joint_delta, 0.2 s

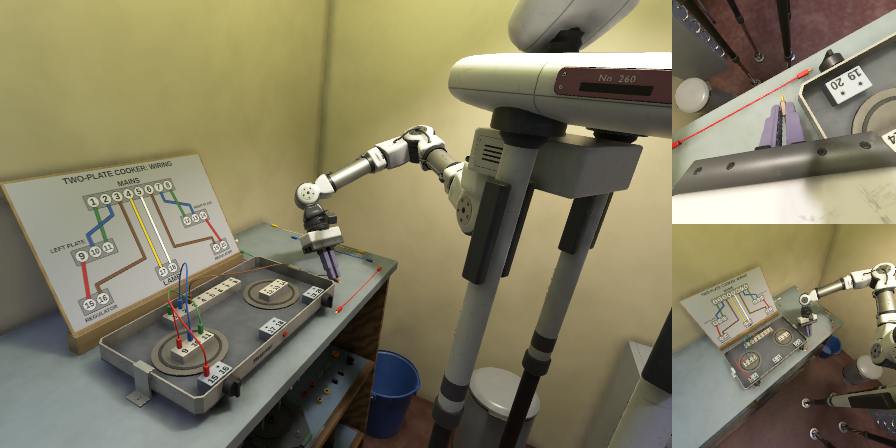R joints 24 105 -112 111 134 -79 59, 512 192 58, -61 -9 -79, -20 98 5, 7. Torso joints 675. Base. Camera -227 710 539, 77 -53 -35, -54 -84 9

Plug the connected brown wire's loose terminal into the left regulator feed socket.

R536516585553490516508493 T499
